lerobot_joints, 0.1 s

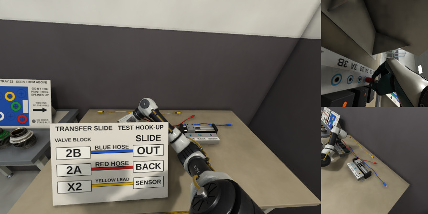R joints 31 42 95 89 -87 -103, 553 -316 69, 65 18 -74, -26 97 2, 1, tips 14 36 124, 16 58 125, 7 45 63, -10 43 56, -22 42 51. Torso joints 300. Base. Head -50 30. Camera 85 -73 560, 53 -66 -54, -76 -65 5
{"j1.pos": 31.0, "j2.pos": 42.4, "j3.pos": 95.5, "j4.pos": 88.8, "j5.pos": -86.6, "j6.pos": -103.4, "grip.pos": 1, "thumb_x.pos": 13.9, "thumb_y.pos": 35.6, "thumb_z.pos": 124.1, "index_x.pos": 15.7, "index_y.pos": 58.4, "index_z.pos": 125.3, "middle_x.pos": 6.6, "middle_y.pos": 45.0, "middle_z.pos": 62.9, "ring_x.pos": -10.0, "ring_y.pos": 42.7, "ring_z.pos": 56.1, "little_x.pos": -21.9, "little_y.pos": 41.7, "little_z.pos": 50.6, "t1.pos": 299.6, "forward.pos": 0.0, "left.pos": 0.0, "turn_left.pos": 0.0, "pan.pos": -49.6, "tilt.pos": 29.9}

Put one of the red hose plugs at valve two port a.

{"j1.pos": 31.1, "j2.pos": 42.2, "j3.pos": 95.4, "j4.pos": 88.5, "j5.pos": -86.8, "j6.pos": -103.3, "grip.pos": 0, "thumb_x.pos": 18.2, "thumb_y.pos": 60.1, "thumb_z.pos": 113.6, "index_x.pos": 20.7, "index_y.pos": 34.0, "index_z.pos": 113.8, "middle_x.pos": 6.5, "middle_y.pos": 45.1, "middle_z.pos": 63.1, "ring_x.pos": -10.1, "ring_y.pos": 42.9, "ring_z.pos": 56.1, "little_x.pos": -21.5, "little_y.pos": 41.7, "little_z.pos": 50.5, "t1.pos": 299.5, "forward.pos": 0.0, "left.pos": -0.1, "turn_left.pos": 0.0, "pan.pos": -49.5, "tilt.pos": 29.9}
